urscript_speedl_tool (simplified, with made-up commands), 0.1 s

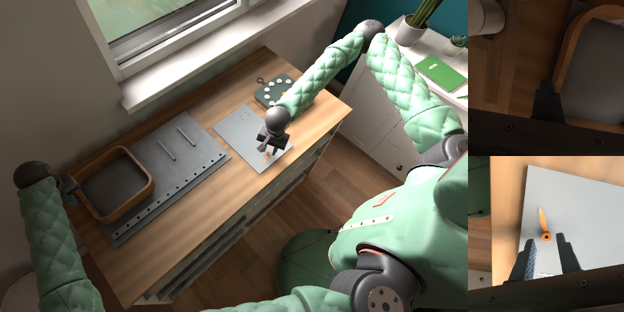R 155 927 534, 0 100 0, -92 -1 40, 31. L -533 876 297, 0 100 0, 71 0 70, 0. Base. Camera 968, 1 88 48, 100 -1 0

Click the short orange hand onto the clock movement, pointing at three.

right: speedl(in_tool([0.009, 0.008, 0.061, 0.00, 0.00, 0.00]), a=5)
right: rq_move(184)
left: speedl(in_tool([0.000, 0.000, 0.000, 0.00, 0.00, 0.00]), a=5)
left: rq_move(255)
set_base([0.000, 0.000, 0.00])
